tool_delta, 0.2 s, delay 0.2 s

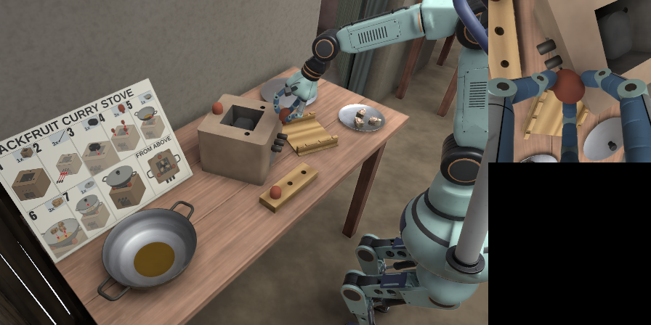R 131 668 959, -38 92 7, -30 -19 94, 31, tips 0 -25 146, 20 11 146, -21 12 146. Base. Camera 899, 0 68 74, 100 0 0

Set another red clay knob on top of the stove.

R520593507495497515485t500508497i490493496m510494496 B500500500
